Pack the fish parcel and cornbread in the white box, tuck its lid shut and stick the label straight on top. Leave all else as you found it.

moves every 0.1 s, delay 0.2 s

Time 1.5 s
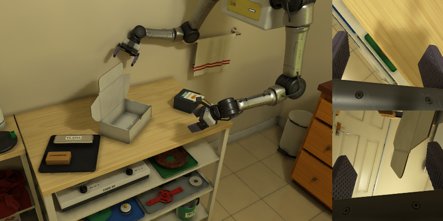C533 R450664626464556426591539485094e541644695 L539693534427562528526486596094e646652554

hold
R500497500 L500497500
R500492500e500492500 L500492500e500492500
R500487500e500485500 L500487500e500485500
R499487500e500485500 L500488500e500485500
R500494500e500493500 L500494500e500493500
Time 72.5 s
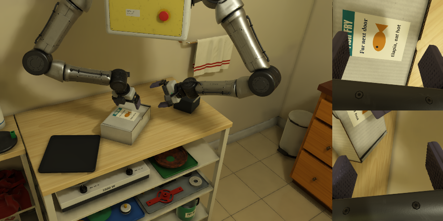C533 R496677561414542528460409514094e599624508 L464693561518590539595495469094e378629535

L500517501
L500510500
hold
hold
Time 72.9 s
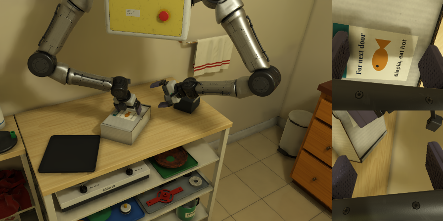C533 R496677561414542528460409514094e599624508 L465703564519590538595493469094e380631538

hold
L500497500
L500489499
L500478497
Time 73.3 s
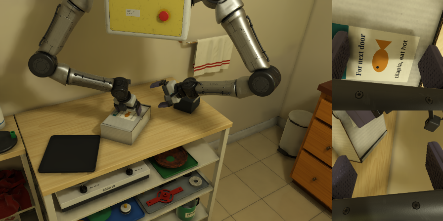C533 R496677561414542528460409514094e599624508 L465703564518591538595494469094e381631538

L499471493
L496466484
L494464476
L493463471
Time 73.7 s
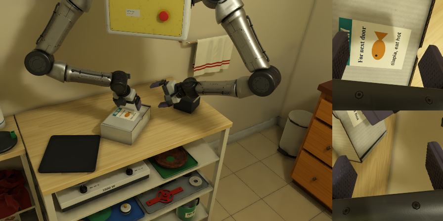C533 R496677561414542528460409514094e599624508 L464693562519590538595493468094e378629537

L494463471
L495471476
L497479483
L498489491
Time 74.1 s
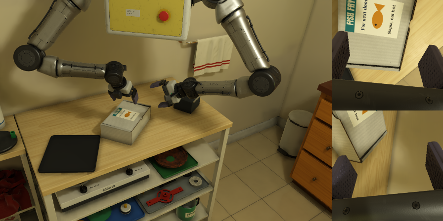C533 R496677561414542528460409514094e599624508 L462677550519591538595493468094e373622529

hold
L500500500
hold
hold
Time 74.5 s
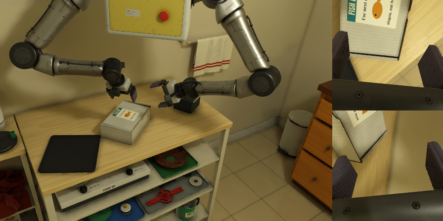C533 R496677561414542528460409514094e599624508 L461673547519590538595493469094e371619526

hold
hold
hold
hold
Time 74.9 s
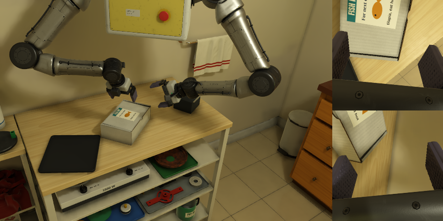C533 R496677561414542528460409514094e599624508 L461673547519590538595493469094e371619526

hold
hold
hold
hold
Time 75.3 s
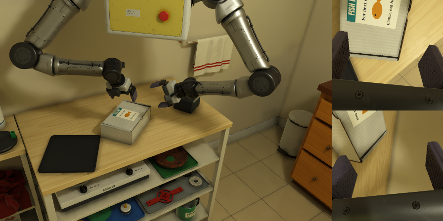C533 R496677561414542528460409514094e599624508 L461673547519590538595493469094e371619526

done
